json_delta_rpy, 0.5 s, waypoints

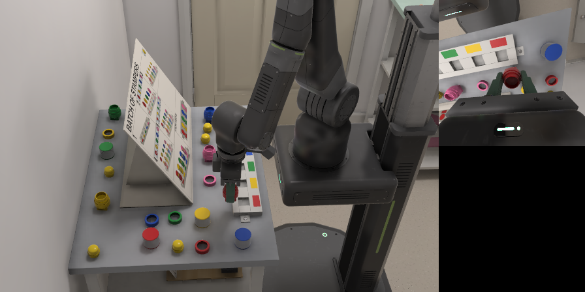R 312 150 77, 0 0 -100, 11 99 0, 38. Base. Camera 385 1047 1013, -4 -75 -66, -100 5 0

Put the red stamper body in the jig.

{"arm": {"position": {"x": -37.3, "y": -18.3, "z": -23.0}, "rotation": {"roll": 0.0, "pitch": 0.0, "yaw": -0.5}, "grip": 0.30}, "base": {"forward": -0.1, "left": 0.2, "turn_left": 0.0}}
